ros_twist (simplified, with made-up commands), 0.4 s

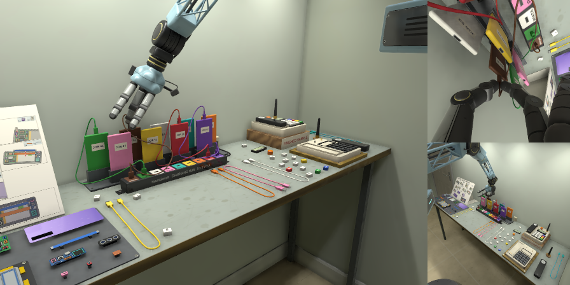R 617 768 1016, -1 47 -88, -100 6 5, 1, tips 0 -11 176, 30 124 157, 0 13 178, -30 126 155. Base. Camera -398 589 1231, 95 -9 -29, -9 -100 0

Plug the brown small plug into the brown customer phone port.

twist: {linear: {x: 0.000, y: 0.000, z: 0.000}, angular: {x: 0.00, y: 0.00, z: 0.00}}
gripper: {position: 0.007}
thumb: {thumb_x: 0.000, thumb_y: -0.017, thumb_z: -0.007}
index: {index_x: 0.000, index_y: 0.000, index_z: 0.000}
middle: {middle_x: 0.000, middle_y: 0.023, middle_z: 0.005}
ring: {ring_x: 0.000, ring_y: 0.000, ring_z: 0.000}
cmd_vel: {linear: {x: 0.000, y: 0.000}, angular: {z: 0.000}}
